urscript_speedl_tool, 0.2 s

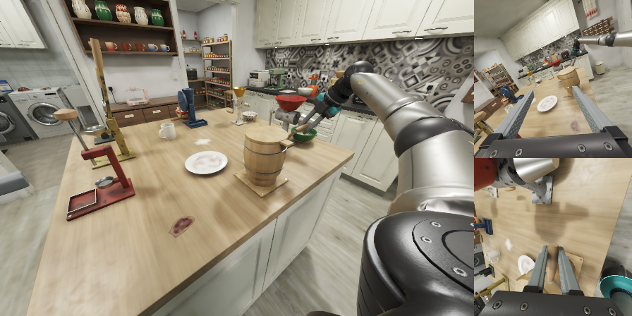R 264 232 593, -33 85 41, 52 53 -68, 19. L -269 93 149, 58 7 81, 76 31 -57, 80. Camera 1346, 0 53 85, 100 0 0

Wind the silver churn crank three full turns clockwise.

speedl(in_tool([-0.003, -0.138, 0.049, 0.39, 0.00, 0.00]), a=5) # right
rq_move(210) # right
speedl(in_tool([0.000, 0.000, 0.000, 0.00, 0.00, 0.00]), a=5) # left
rq_move(0) # left
